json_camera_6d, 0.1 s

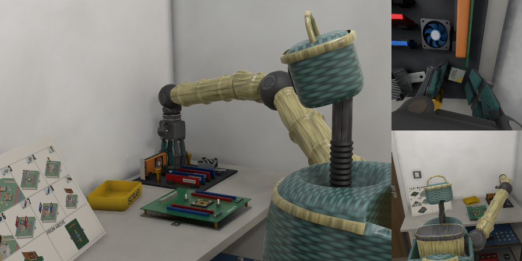R -77 110 2279, 3 98 22, -71 -13 70, 51. Base. Camera 642, -3 -97 -22
{"arm": {"position": [-0.077, 0.110, 2.279], "rotation": [-0.707, 0.175, -0.685, -0.707, -0.132, 0.695], "gripper": 0.051}, "base": [0.000, 0.000, 0.000]}

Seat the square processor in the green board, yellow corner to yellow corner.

{"arm": {"position": [-0.076, 0.112, 2.280], "rotation": [-0.707, 0.175, -0.685, -0.706, -0.133, 0.695], "gripper": 0.051}, "base": [0.000, 0.000, 0.000]}
